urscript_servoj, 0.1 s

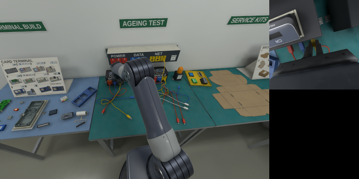R joints -21 54 60 -10 48 26, 671 204 49, 34 0 -94, 0 -100 0, 13. Torso joints 429. Base. Head -6 47. Camera 19 146 654, 68 -7 -73, -10 -99 0
servoj([-0.3630, 0.9454, 1.0404, -0.1664, 0.8361, 0.4535])
rq_move(224)
set_torso([0.429])
set_base([0.000, 0.000, 0.0000])
set_head([-0.1044, 0.8205])

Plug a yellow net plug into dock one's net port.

servoj([-0.3607, 0.9518, 1.0339, -0.1773, 0.8200, 0.4598])
rq_move(255)
